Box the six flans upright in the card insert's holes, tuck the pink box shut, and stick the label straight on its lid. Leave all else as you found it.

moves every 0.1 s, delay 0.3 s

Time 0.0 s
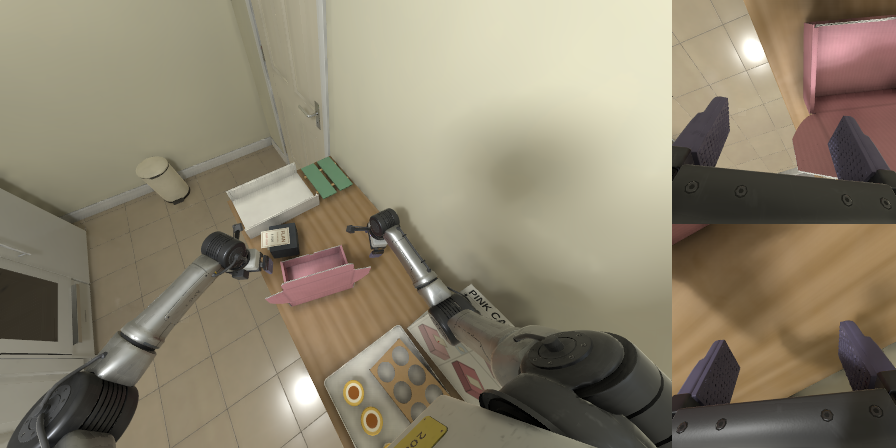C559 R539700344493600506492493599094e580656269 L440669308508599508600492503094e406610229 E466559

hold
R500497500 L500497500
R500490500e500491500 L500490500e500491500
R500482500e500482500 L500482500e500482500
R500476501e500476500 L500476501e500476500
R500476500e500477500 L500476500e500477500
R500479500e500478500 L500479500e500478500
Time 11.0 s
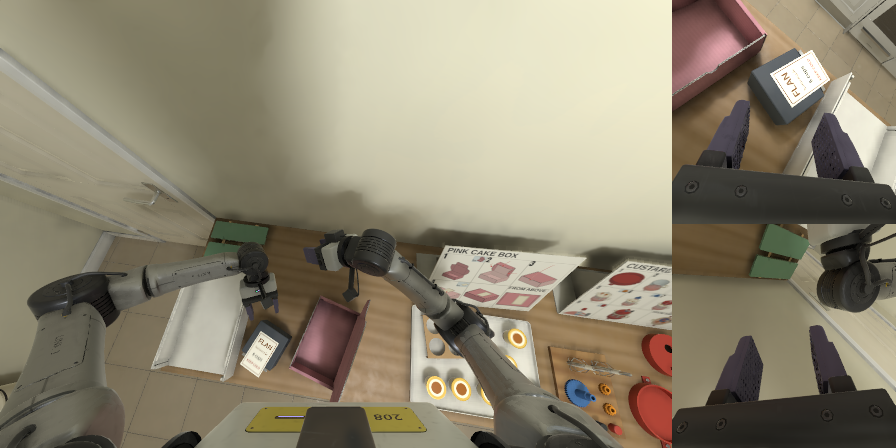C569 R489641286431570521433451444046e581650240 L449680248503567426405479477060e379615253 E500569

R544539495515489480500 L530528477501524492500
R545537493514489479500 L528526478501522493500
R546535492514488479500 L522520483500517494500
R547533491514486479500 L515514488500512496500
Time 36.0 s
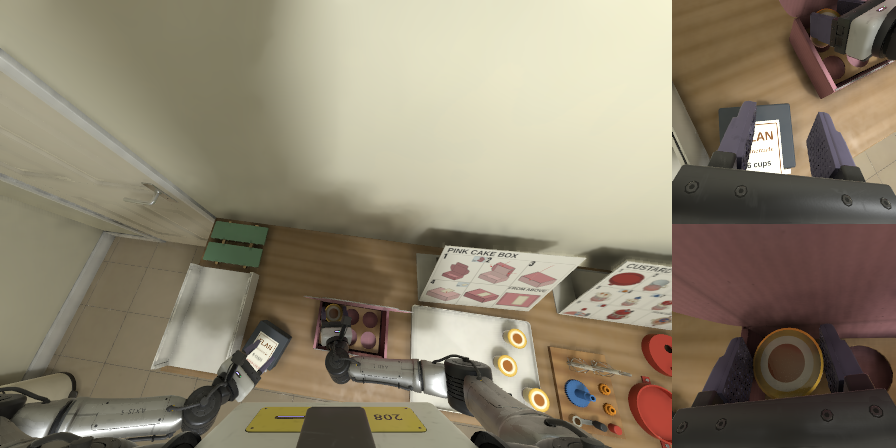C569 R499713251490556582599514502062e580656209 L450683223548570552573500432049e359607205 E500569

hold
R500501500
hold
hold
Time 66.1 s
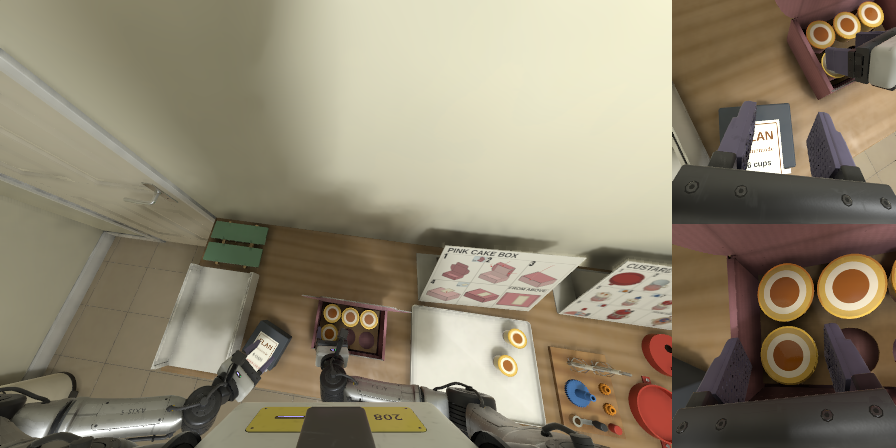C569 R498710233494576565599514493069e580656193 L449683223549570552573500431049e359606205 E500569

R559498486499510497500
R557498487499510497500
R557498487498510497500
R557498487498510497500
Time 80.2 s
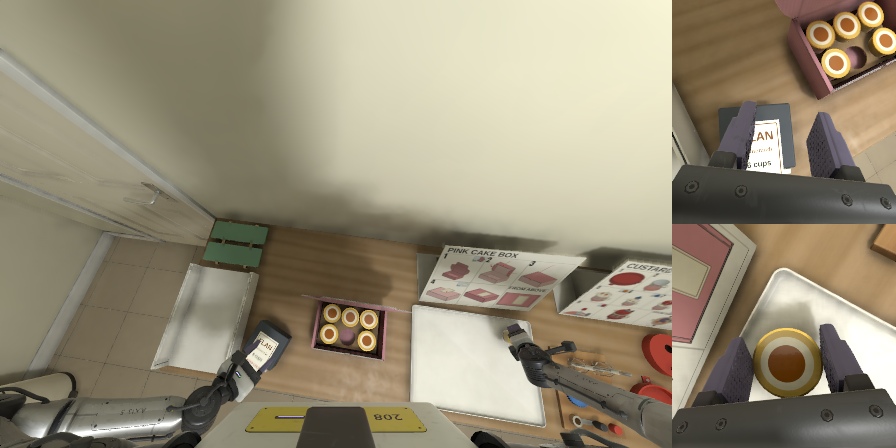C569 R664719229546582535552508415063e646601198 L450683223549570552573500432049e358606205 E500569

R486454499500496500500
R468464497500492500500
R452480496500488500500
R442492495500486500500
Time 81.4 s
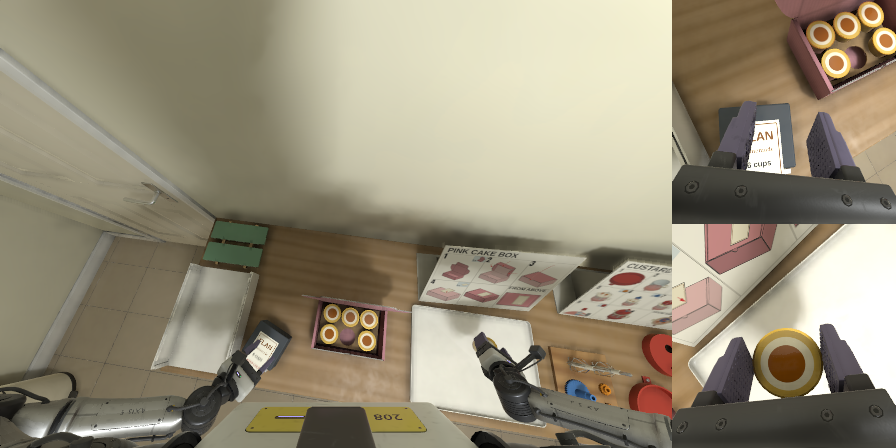C569 R619697225529582550581507442063e650590198 L450683223548570552573500432049e358606205 E500569

R440497495501485500500
R441497495500485501500
R440497495500485501500
R440498496500485500500e479534493
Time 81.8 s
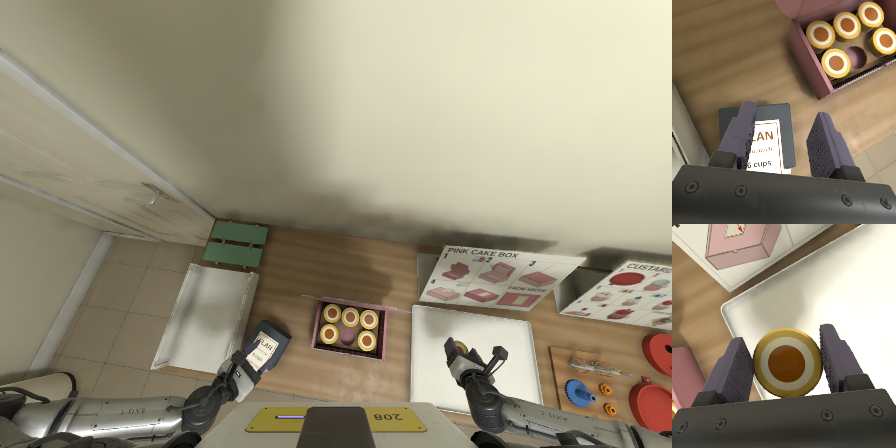C569 R594696223518582555591507460063e646600193 L450683223548571552573500432049e358606205 E500569

R440498497500485500500
R440499501500484500500
R440501502500483500500
R440502506500482501500
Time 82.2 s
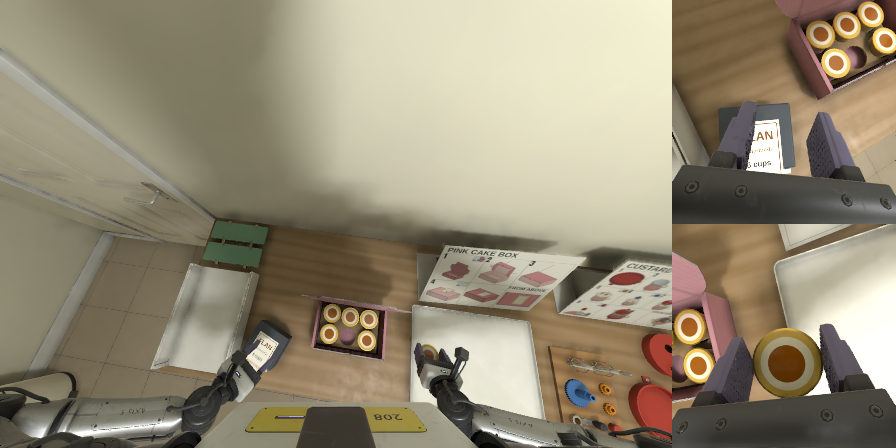C569 R569695221506582558598507481063e638614188 L450683223548571552573500432049e358606205 E500569

R440503509500481501500
R442504513500481500500
R443505514500481500500
R444505515499481500500
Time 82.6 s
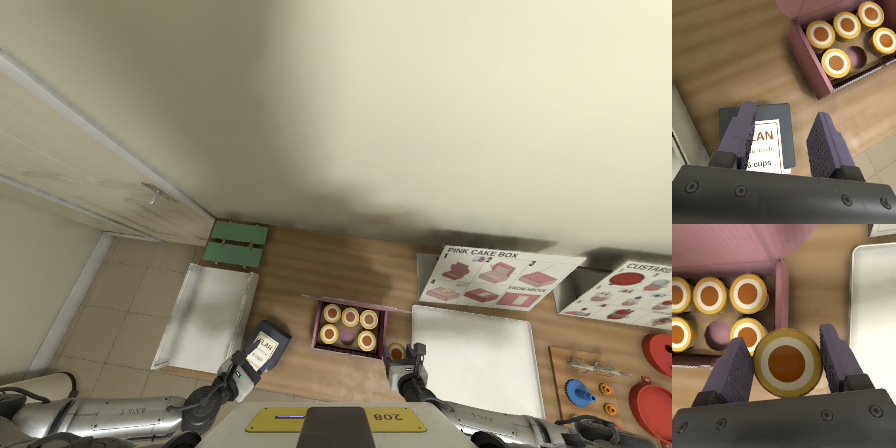C569 R544695223491581557600507505063e627628187 L450683223548571552573500432049e358606205 E500569

R448505514499482501500
R458504512500485501500
R470503508500489500500
R484501504
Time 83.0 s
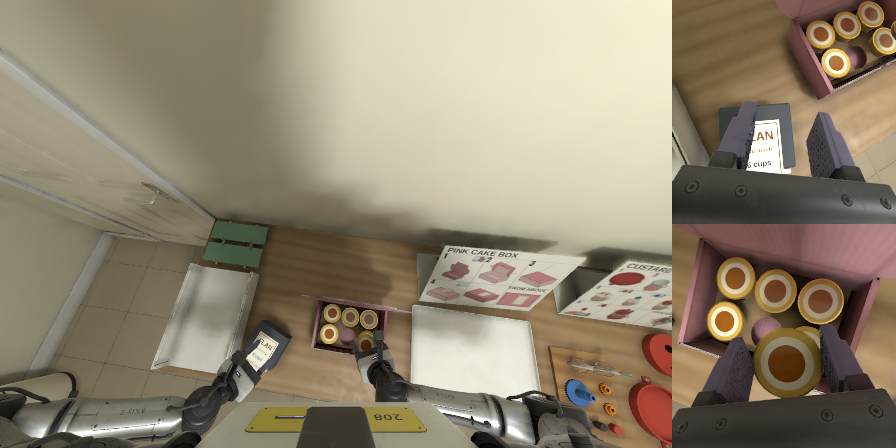C569 R521697229477582553595506532063e613641194 L450683223548571552573500432049e358606205 E500569

hold
hold
hold
hold
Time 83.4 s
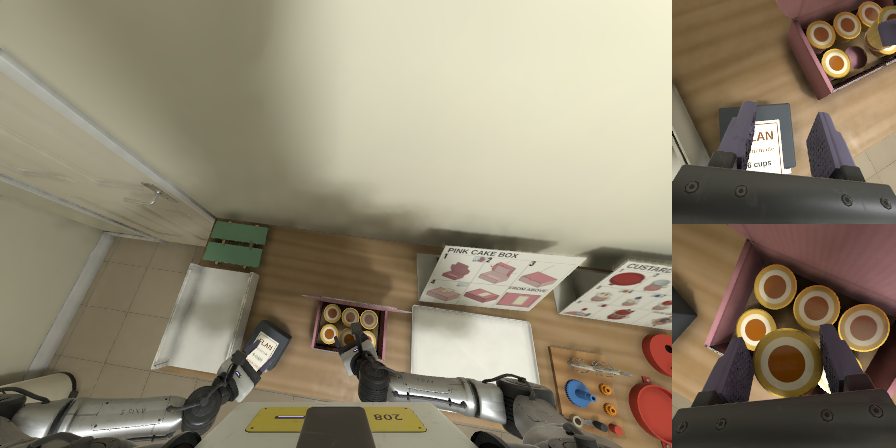C569 R510698232470582549590507543063e604647201 L450683223548571552573500432049e359606205 E500569

hold
R500510500
R500521500
R499528500
R499530500
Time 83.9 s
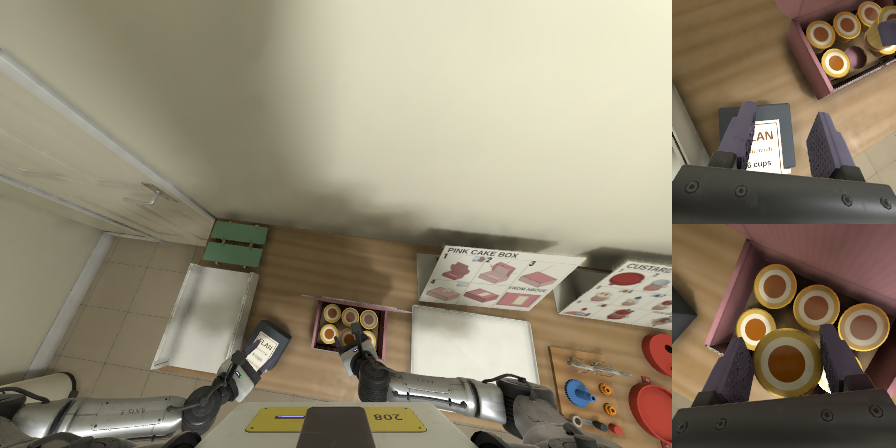C569 R510698232470582549590507543063e604647201 L450683223549570552573500432049e358606205 E500569

R500529500
R501526500
R501520500
R500514500500499500510
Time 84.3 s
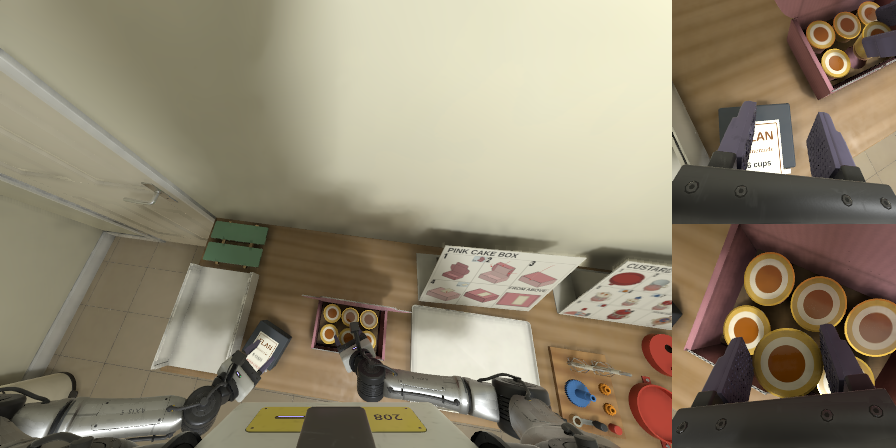C569 R510709232470582549590507543063e602649201 L450683223548571552573500432049e358606205 E500569

R500508500500500500507
R500503500500500500500
hold
hold
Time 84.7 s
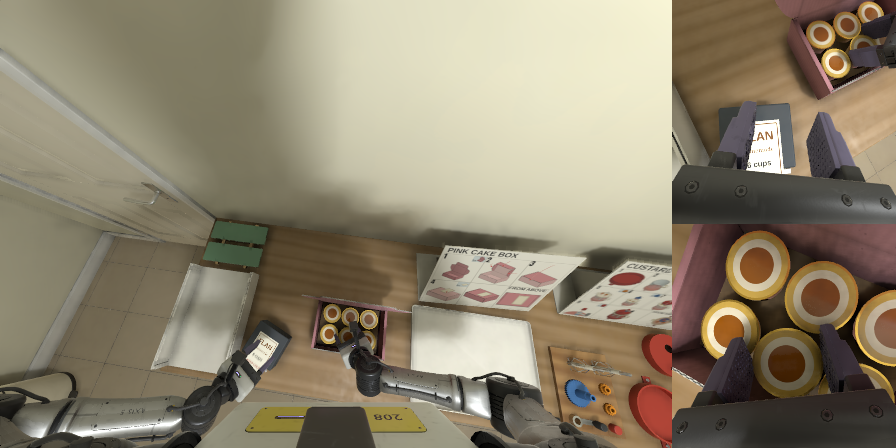C569 R510718232470582549590507544063e599650201 L450683223548571552573500432049e358606205 E500569

hold
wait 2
R500488499 L511498505500504498500
R500474498 L522496509501508496500
R502460497 L533494513501512494500
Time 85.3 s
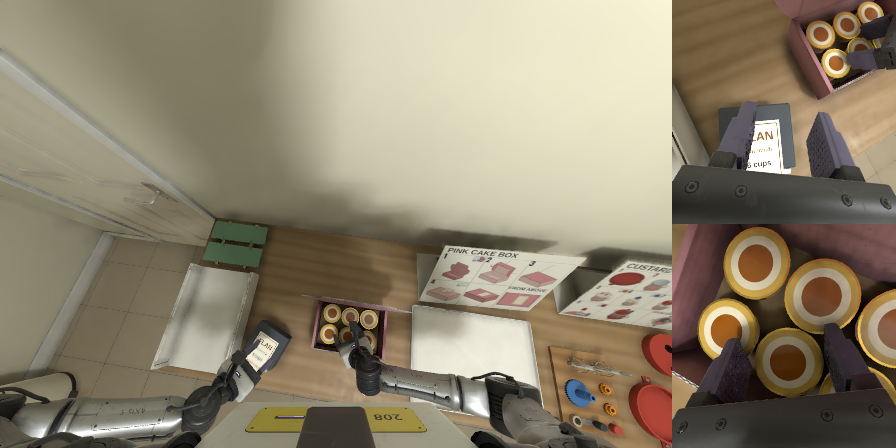C569 R510718232470582549590507544070e599650201 L450683223549570552573500432049e358606205 E500569

R504454496499498501500 L538493514502515493500
R513457495499492503500 L541490516503517493500
R525464496498487504468 L541488516503518493500
R533471497498483504500 L539485515503518494500
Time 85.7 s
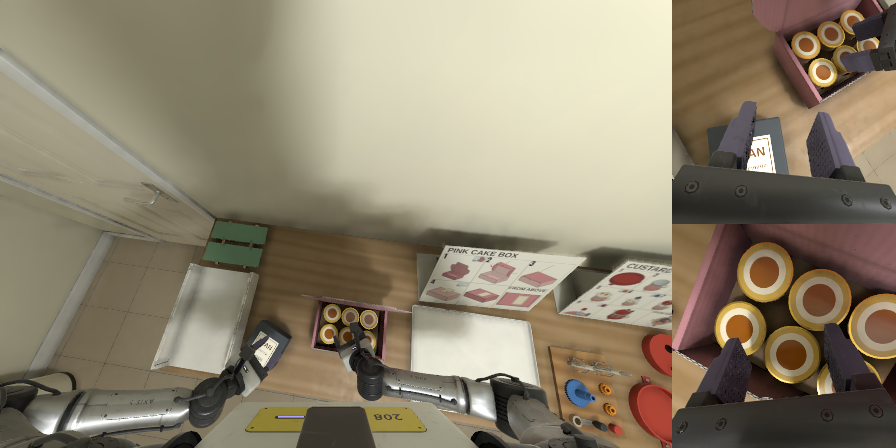C569 R510709231470582549590507544070e602648200 L457682226557568547566497425049e360610208 E500569

R534475499498482504500 L536484515504518495500
R536477501499482504500 L533483515505518496500
R537477503500482503500 L531482515506518497500
R539477507501481501500 L528480516507518499500
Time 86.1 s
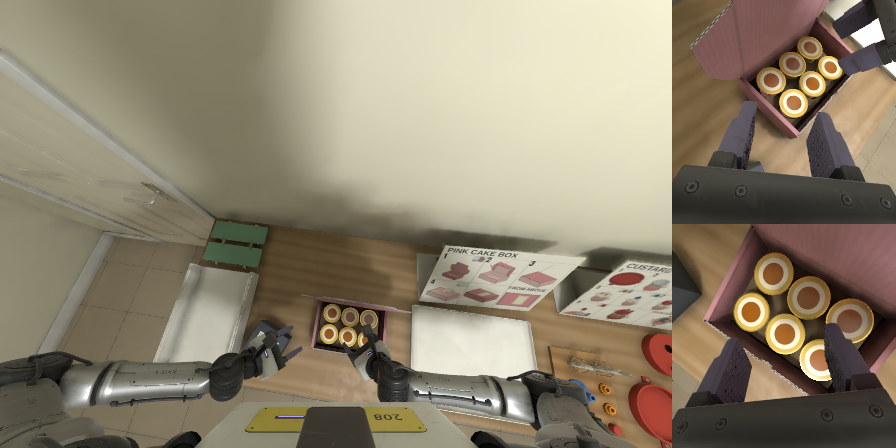C569 R519693229459581541581512557070e618639205 L474677232573560534545496411049e365616219 E500569

R539478511501481499500 L524479518507517500500
R540479518502482496500 L520478522508517502500
R539480523503483494500 L516478524508516504500
R536482529504485492500 L511477528509515506500
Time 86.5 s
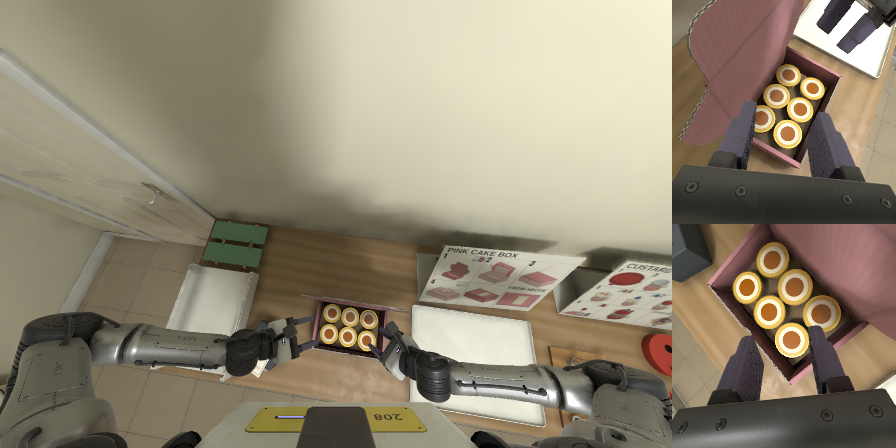C569 R534684230447580529563515576040e636620214 L487669238582554519521502402049e372618238 E500569

R532486531504488492500 L506478530508513507500
R524490527504491492500 L502483527506510507500
R517493520503494494500 L501488520504507506500
R508497511501497496500 L501494510
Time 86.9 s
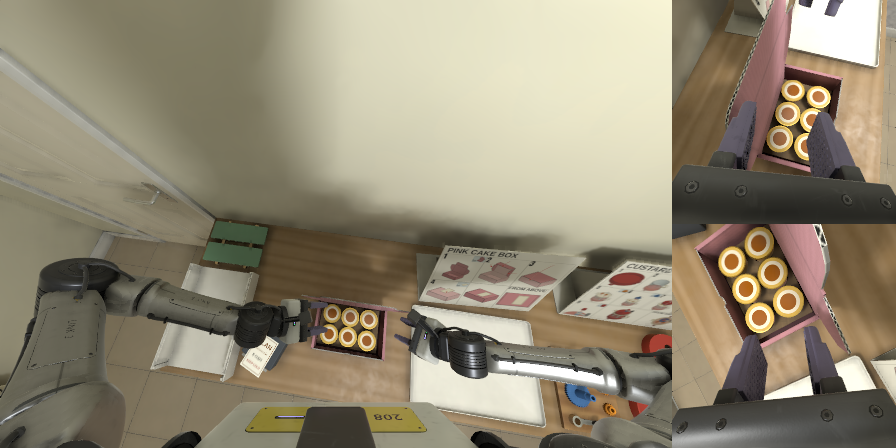C569 R550675239448583519544507590038e646599221 L494660248582557506498514401049e380607262 E500569

R503499504 L500498504501501501500
L499500500
hold
L501501500
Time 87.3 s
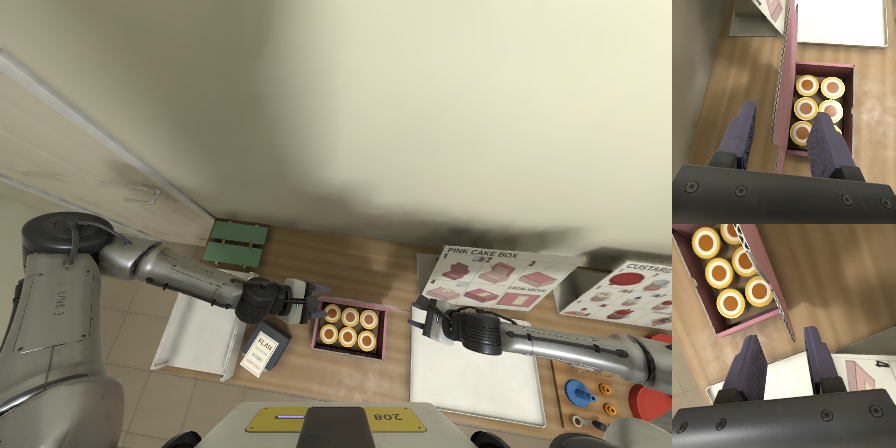C569 R558672248453586518536500593038e648591224 L495655257578563502486520403049e386593276 E500569

L506507501
L511514501
L515518501
L515520501
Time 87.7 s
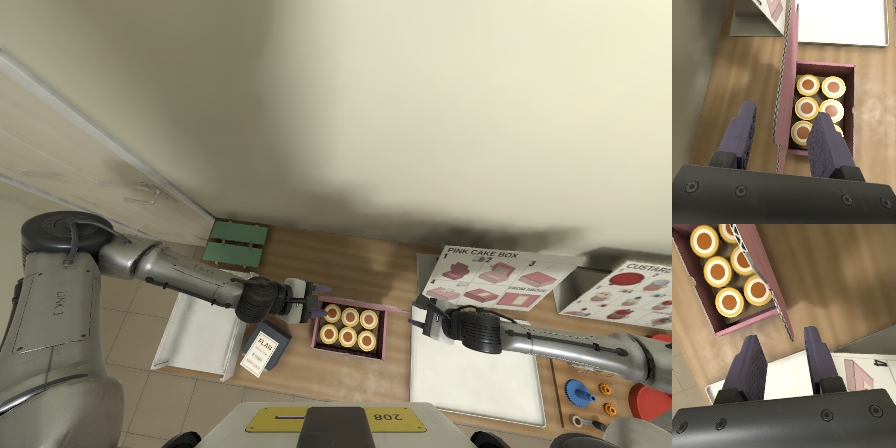C569 R558672248453587518536500593038e648591224 L495655257578563502486521403049e386593276 E500569

L514518501
L511514501500500500460
L506508501500500500460
L502503501500500500460
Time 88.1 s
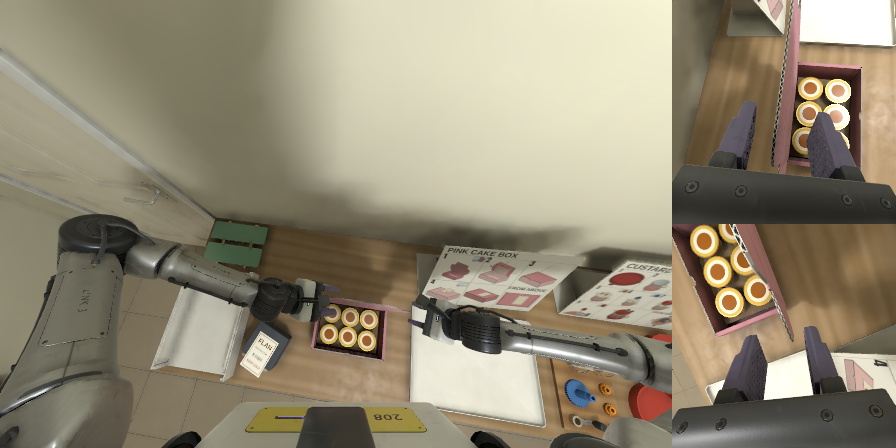C569 R558672248453587518536500593038e648591224 L500663257578563502486521403049e392599277 E500569

hold
L500500500500500500460
L500500500500500500464
hold
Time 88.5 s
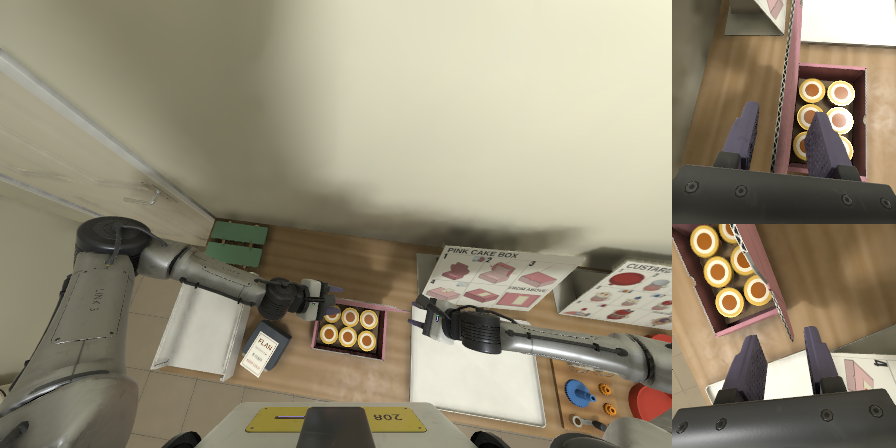C569 R558672248453587518536500593038e648591224 L503666258578563502485520403041e395603277 E500569

hold
hold
hold
L500499500502500500500
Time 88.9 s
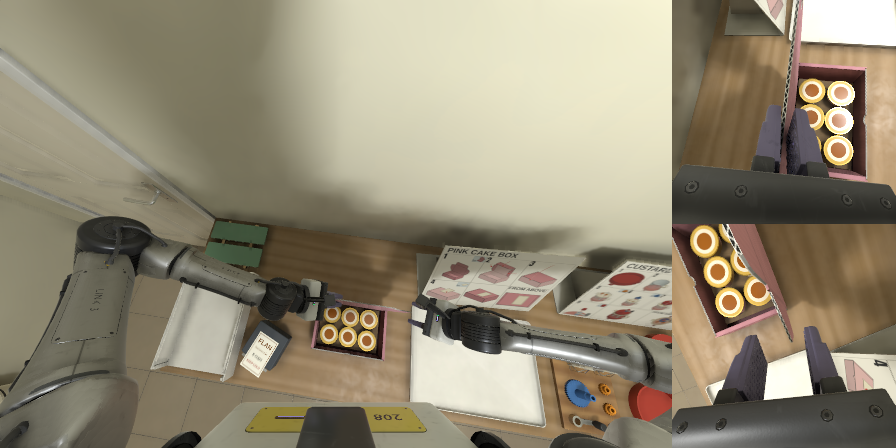C569 R558672248453587518536500593038e648591224 L503666257578563502486520403006e395603277 E500569

L499500494506500499500
L498501487511500498500
L497503481516500498500
L497504480519500497500
L497505483520500497500
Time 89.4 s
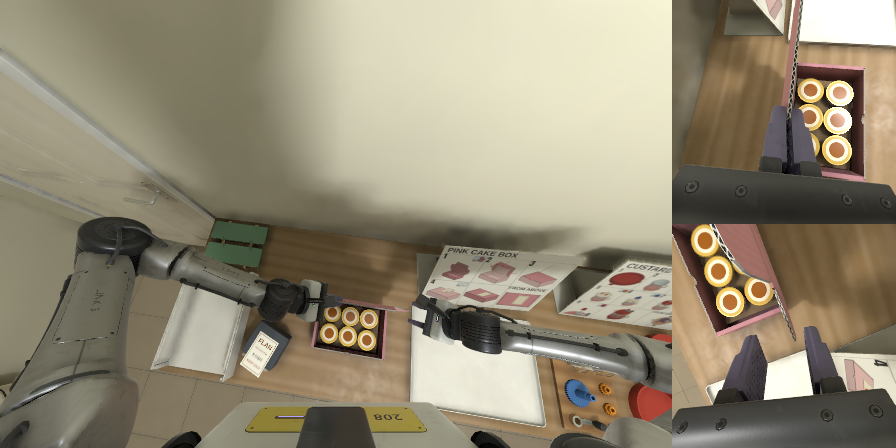C569 R558672248453587518536500593038e648591224 L503666257578563503485522404002e395604277 E500569

L498505487521500497500
L499505491521500497500
L499505493521500497500
L500505496521499497500
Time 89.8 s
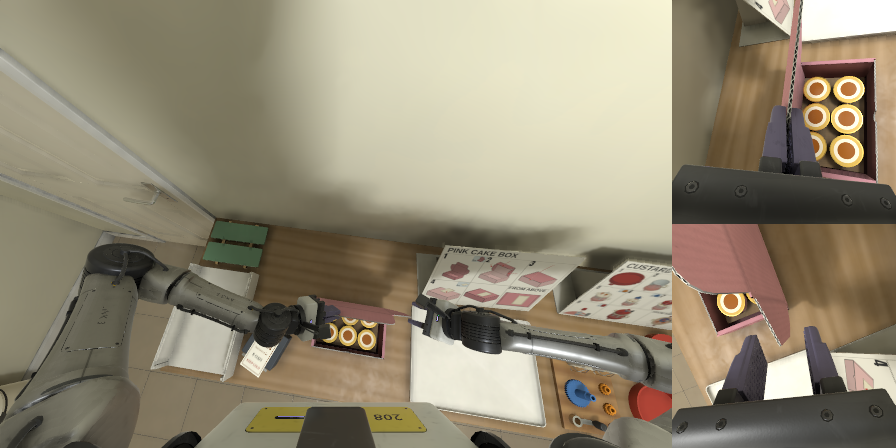C569 R558672248453587518536500593038e648591224 L501667249580558517486545412002e391615266 E500569

L500506497521500497500
L500506497521500497500
L500506496521500497500
L500506496520500497500
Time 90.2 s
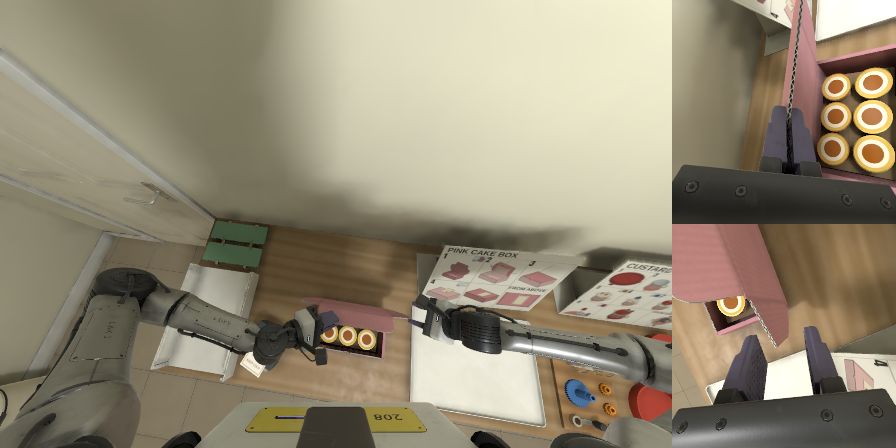C569 R558672248453587518536500593038e648591224 L501669245582547532489569428002e388623256 E500569

L500506497520500497500
L500507498521500497500
L500507498521499497500
L500507499520499497500e509509495
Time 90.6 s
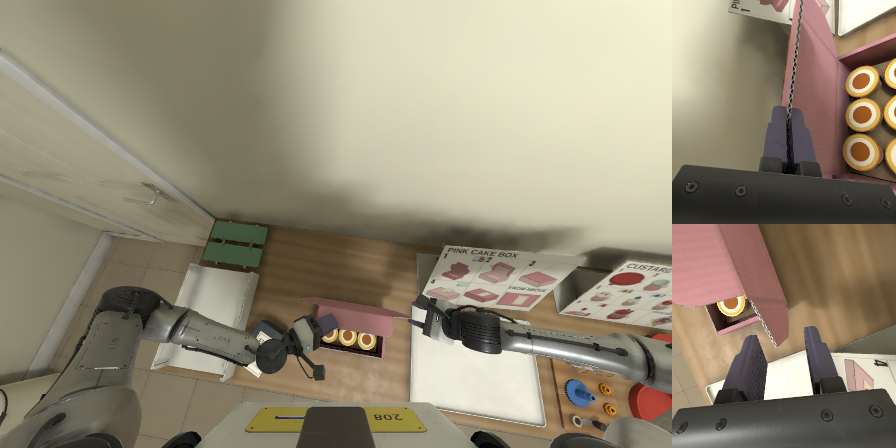C569 R558672248453587518536500593038e648591224 L500671244584532543492587451002e388629247 E500569

L500507500520499497500
L501507501520500497500
L501506499518500497500
L501505500514500498500
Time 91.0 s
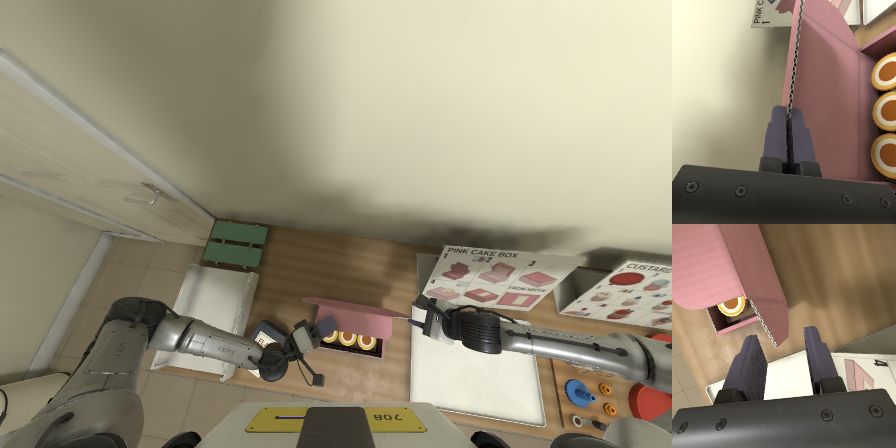C569 R558672248453587518536500593038e648591224 L500673243585514550497598478002e390633243 E500569

L501503500510500499533
L501502500506500499500
hold
L500500500
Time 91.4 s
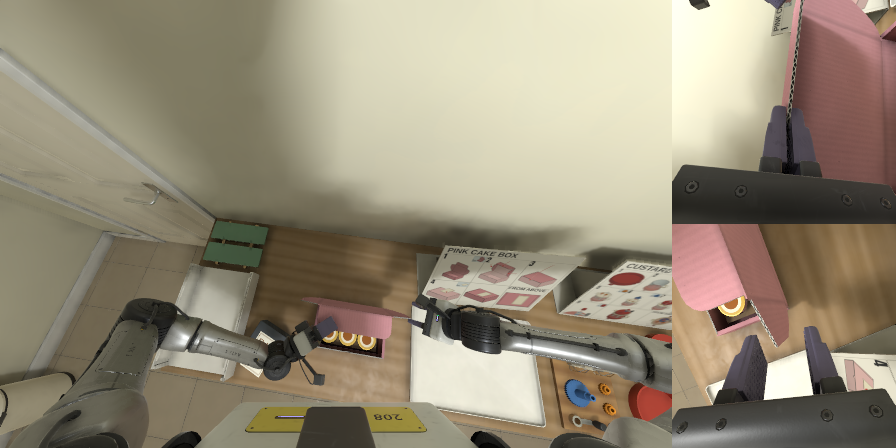C569 R558672248453587518536500593038e648591224 L500676243586498552501600503002e394636242 E500569

hold
hold
hold
hold
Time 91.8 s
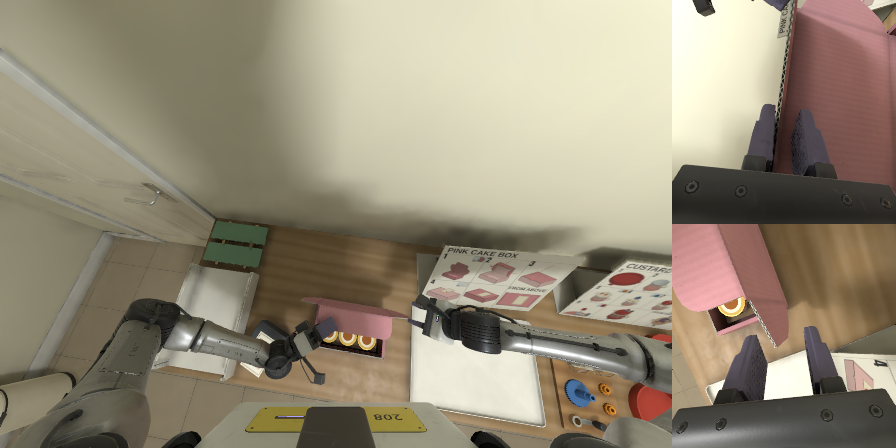C569 R558672248453587518536500593038e648591224 L500676243586494551502600509024e395637242 E500569

L498500499499499500500
L490497492494499501500
L479493484487500502500
L471494482478499504500e470482491
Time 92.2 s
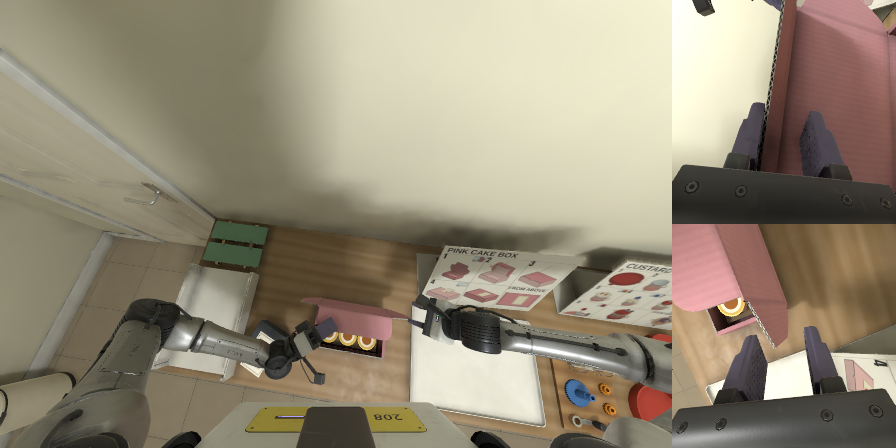C569 R558672248453587518536500593038e648591224 L500676243586494551502600508035e394637242 E500569

L470498487471497504500e470479492
L478505498467494505500e477481496
L486509507465493505500e485485501
L492509512465492506500e491487508
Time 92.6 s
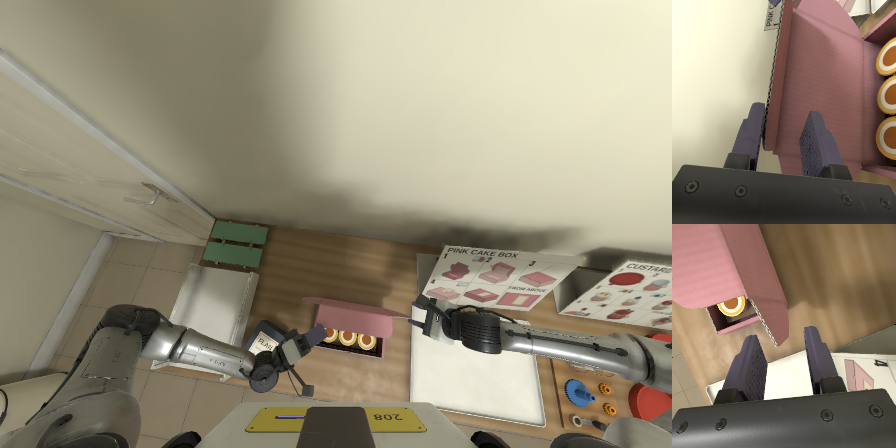C569 R558672248453587518536500593038e648591224 L492674237585510553498599485035e387633238 E500569

L493506512466492507500e494486514
R500500500 L493502512466492508500e497483522
L493500514466492509500e501479531
L491496518466491510500
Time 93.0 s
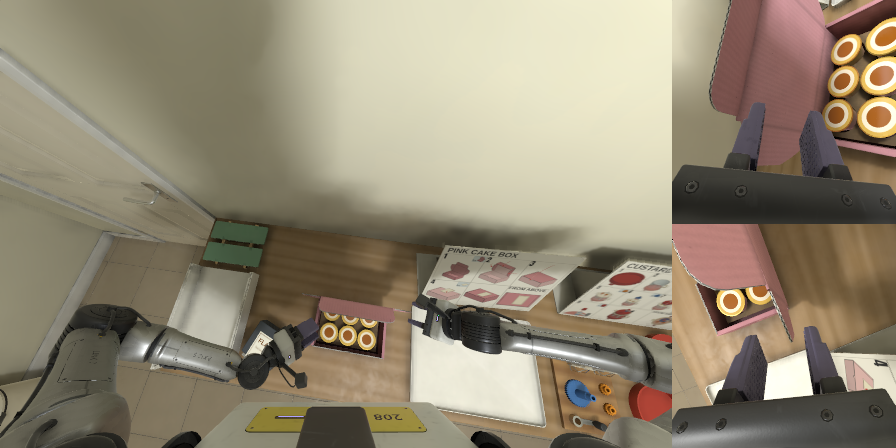C569 R558672248453587518536500593038e648591224 L486677239577542548495580440035e379626239 E500569

L490493522466491511500
L486491528468491512500
L483490533470491511500
L484491531476492509500
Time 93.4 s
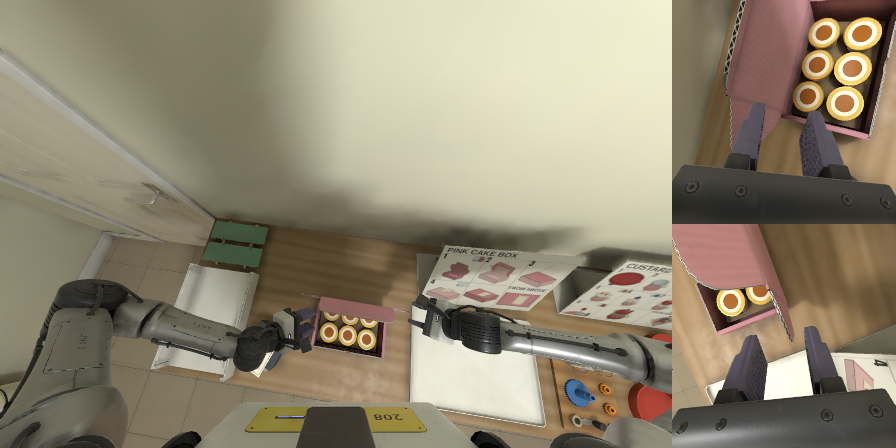C569 R558672248453587518536500593038e648591224 L483677246565570530496542409035e379617250 E500569

L488493525483494507500
L493496513491497504500
L497499506
hold
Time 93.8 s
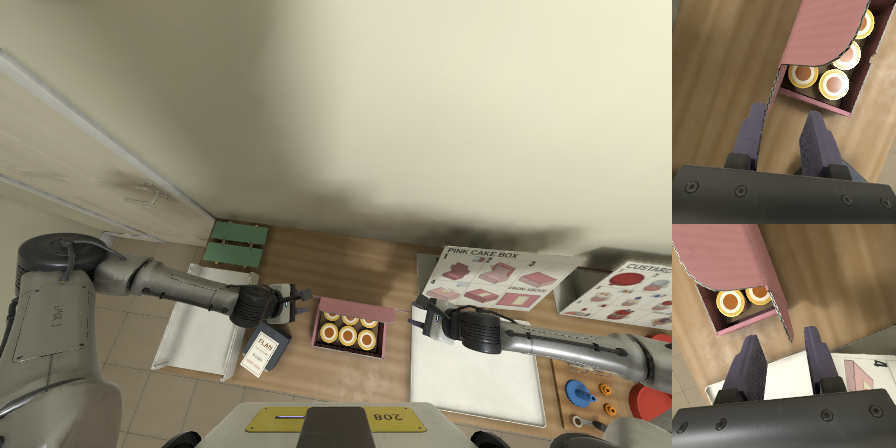C569 R558672248453587518536500593038e648591224 L477673258552585506504505400035e381598268 E500569

hold
R495509503 L505509502
R490518505 L510518503
R487523507 L514523505
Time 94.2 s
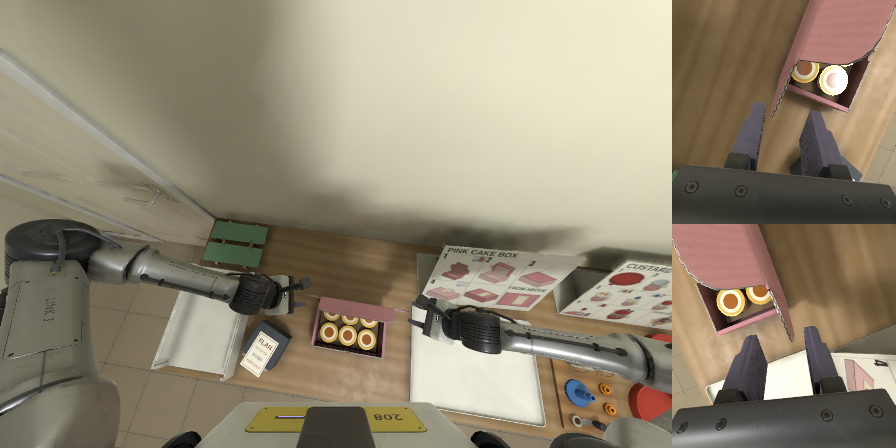C569 R558672248453587518536500593038e648591224 L475672260550586503506500400035e382593272 E500569

R488523507 L514522505500501500500
R489521507 L513521504
R491517506 L510517503
R495510503 L506510502
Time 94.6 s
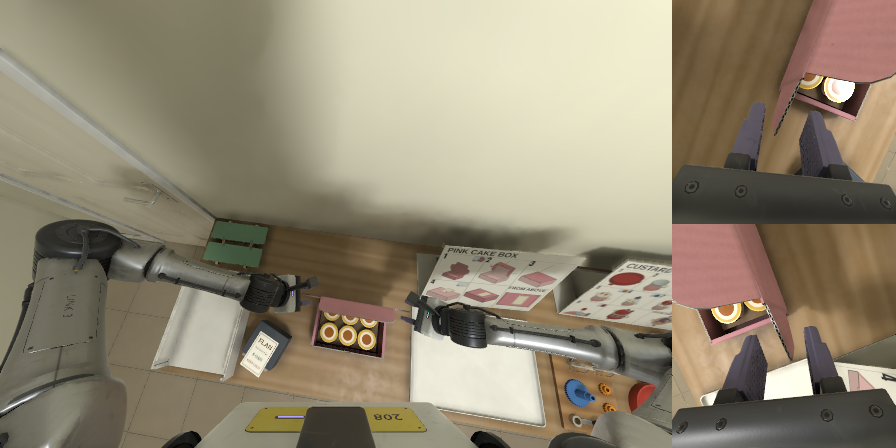C569 R554679250453587518536500593038e645597227 L480679262550587503506500400035e386597274 E500569

hold
R500500500
R500500500500501500462 L500500499500500500465
hold
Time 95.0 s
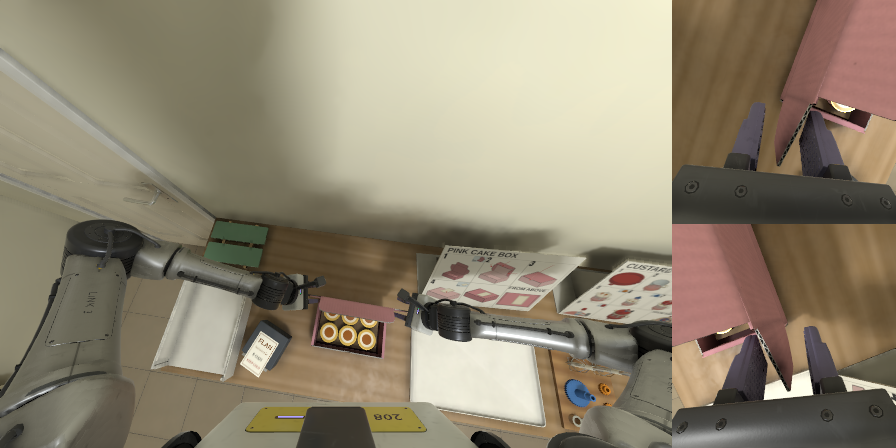C569 R551685252453587518536500593038e642604231 L483685263550587502505500400035e392602275 E500569

L500500500
hold
hold
hold
hold
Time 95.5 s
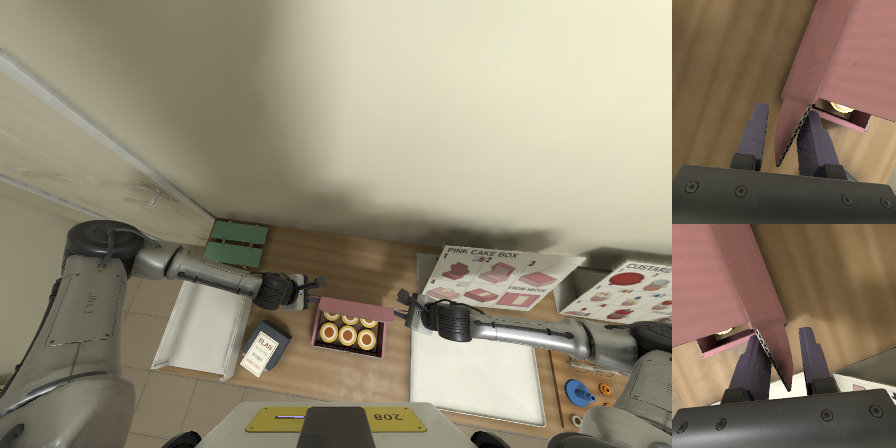C569 R551685252454587518536500593025e641604231 L483685263550587502505500400025e392602275 E500569

hold
R501500500 L500500501500499500500
R500500498501505500500 L499500498500495500500
R499500496500510500500 L500500496501490500500
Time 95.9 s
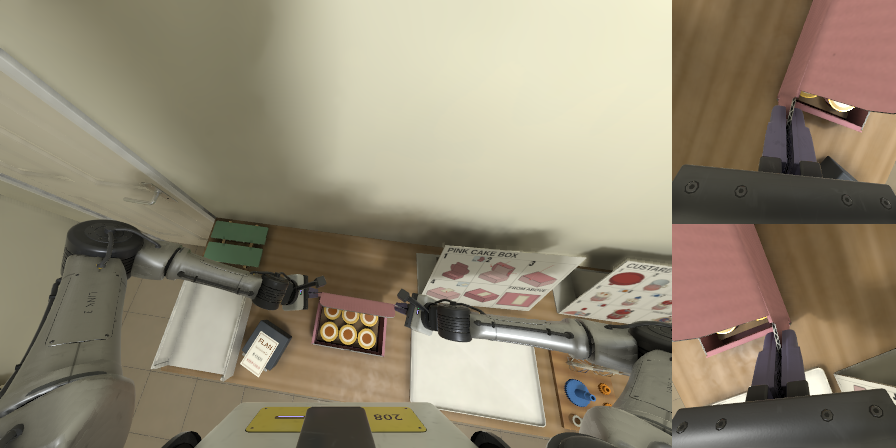C569 R550685252453587518536500593002e641604231 L483685263550586502505500400002e392602276 E500569

R497500493500515500500 L500500492500485500500
R497499493500518500500 L501500492500482501500
R497500493500519500500 L501500493500480501500
R496500495500520500500 L501500494500480500500
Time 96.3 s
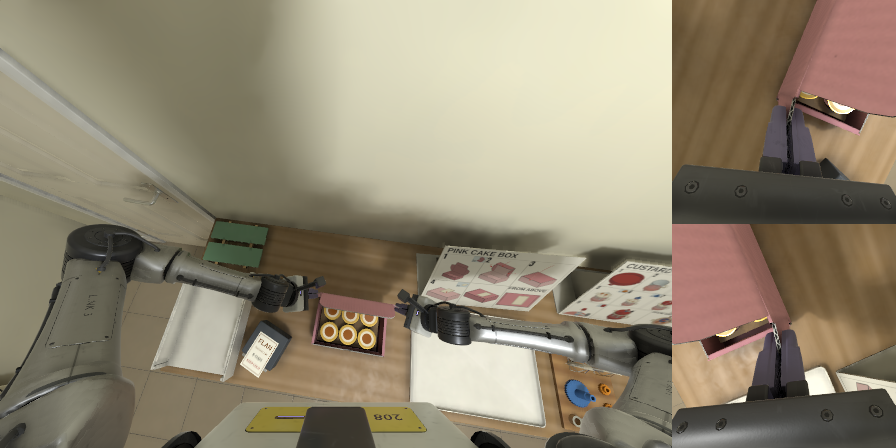C569 R550685251454586521542500591002e641605229 L483685262550586506511500401002e390605273 E500569

R496500496500520500500 L502500495499480500500
R496500496499520500500 L502500496499480500500
R496500496500519500500 L503500496500480500500
R496500496500519500500 L502501495500481500500
